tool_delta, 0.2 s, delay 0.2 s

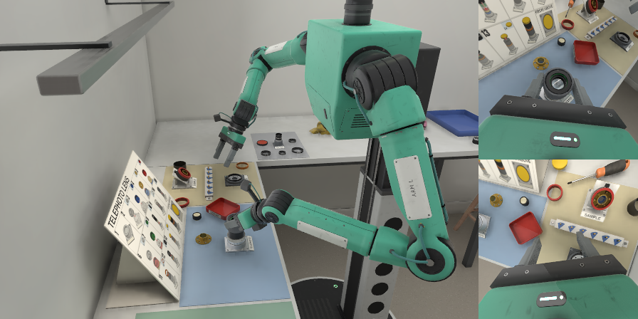R -76 632 1277, -43 86 -26, -51 0 86, 73. L -19 679 945, -56 61 56, 71 0 71, 58. Base. Camera 776, -1 44 90, 100 1 0

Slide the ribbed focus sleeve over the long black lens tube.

R500500500 L485500512500500500490 B500500500
